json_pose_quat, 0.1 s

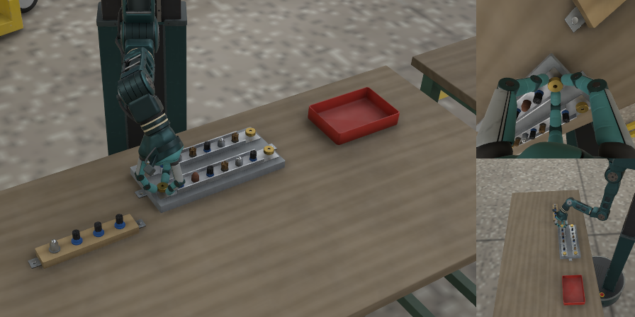R 409 46 46, -1 0 -100, -72 -70 1, 25, tips 0 -22 151, 17 10 152, -18 10 151. Base. Camera 1784 60 1229, -77 9 -63, 8 100 4
{"arm": {"position": [0.409, 0.046, 0.046], "rotation": [0.001, 0.921, -0.390, -0.006], "gripper": 0.025, "thumb": [0.000, -0.022, 0.151], "index": [0.017, 0.010, 0.152], "middle": [-0.018, 0.010, 0.151]}, "base": [0.000, 0.000, 0.000]}

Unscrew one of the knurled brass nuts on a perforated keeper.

{"arm": {"position": [0.409, 0.046, 0.045], "rotation": [0.001, 0.835, -0.550, -0.001], "gripper": 0.026, "thumb": [0.000, -0.020, 0.152], "middle": [-0.019, 0.011, 0.152]}}
